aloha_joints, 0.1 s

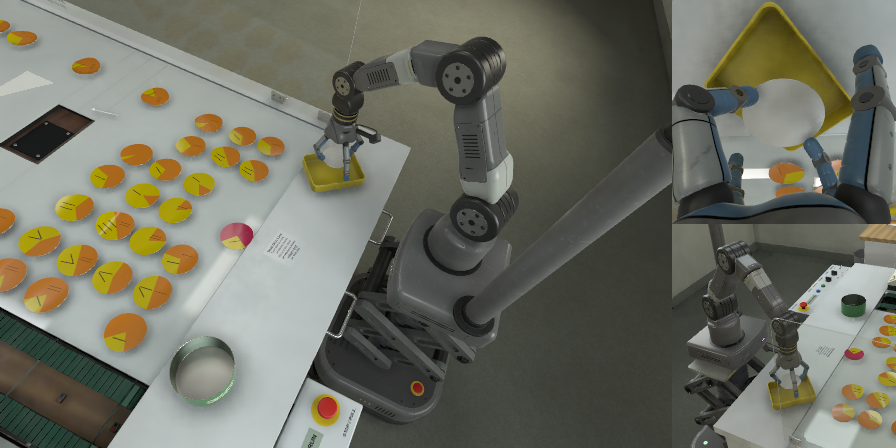R joints 19 27 104 -1 49 -61, 379 -123 74, -1 0 -100, 74 68 -1, 62, tips 0 -38 118, 78 0 121, 0 38 118, -76 0 122. Torso joints 136. Camera 201 601 803, 10 -58 -81, -91 -39 17
[0.327, 0.472, 1.820, -0.009, 0.857, -1.066, 0.49, 0.000, -0.038, 0.118, 0.078, 0.000, 0.121, 0.000, 0.038, 0.118, -0.076, 0.000, 0.122, 0.136]

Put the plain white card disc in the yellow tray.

[0.328, 0.479, 1.827, -0.009, 0.840, -1.065, 0.37, 0.000, -0.028, 0.116, 0.078, 0.000, 0.121, 0.000, 0.023, 0.113, -0.076, 0.000, 0.121, 0.136]
